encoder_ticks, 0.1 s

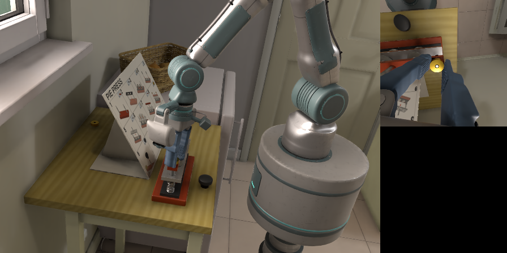R joints -28 21 121 6 34 45, 432 233 144, 4 9 -100, 37 93 10, 28. Torso joints 170. Base. Camera 348 1070 710, 5 -88 -47, -99 -11 11
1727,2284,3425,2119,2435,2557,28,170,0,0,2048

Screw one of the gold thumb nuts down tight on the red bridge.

1722,2282,3430,2068,2413,2955,19,170,0,0,2048
